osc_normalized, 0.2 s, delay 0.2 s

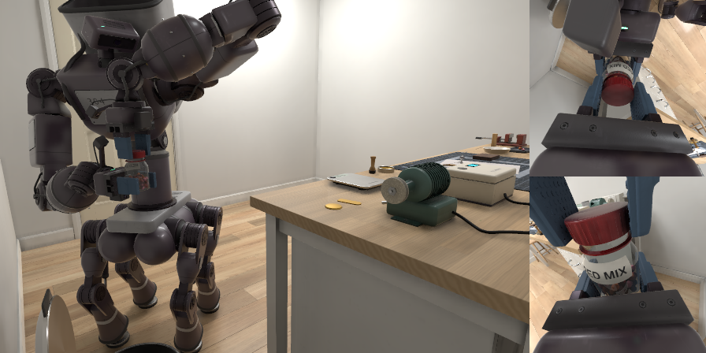R 543 251 822, 19 98 0, 98 -19 -1, 52. L 541 237 897, -1 1 -100, -95 30 1, 44. Camera 1245 645 1005, -97 -13 -22, -13 99 -1

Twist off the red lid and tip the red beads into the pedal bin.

[0.000, 0.000, 0.000, 0.000, 0.000, 0.000, 0.10, 0.000, 0.001, 0.026, 0.001, 0.004, 0.021, 0.27]
